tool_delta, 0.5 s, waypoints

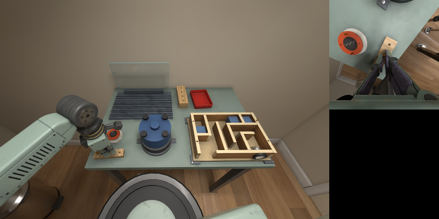R -223 498 217, 0 100 0, 51 0 -86, 4. Base. Head -14 49. Camera 542, 0 75 66, 100 0 0

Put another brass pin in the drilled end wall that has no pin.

R508502433500500501496 B500500500 E500500
